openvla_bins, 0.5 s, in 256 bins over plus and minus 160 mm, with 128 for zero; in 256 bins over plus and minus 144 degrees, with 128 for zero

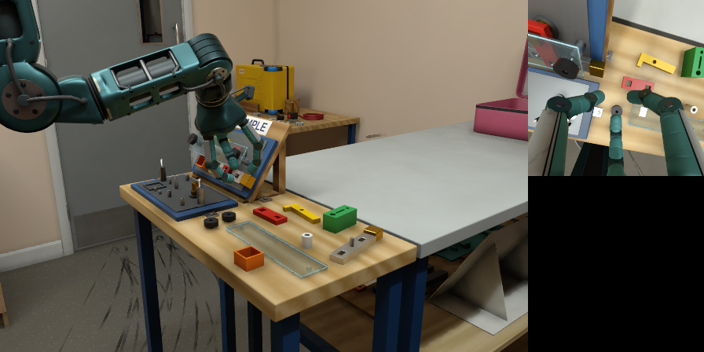R -51 -14 891, 27 84 47, 35 37 -86, 37, tips 0 -27 152, 23 13 153, -23 13 153. Base. Camera 1192, -1 -96 -29

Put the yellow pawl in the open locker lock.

205 137 129 124 139 142 65 128 128 128 128 128 128 128 128 128 128 128 128
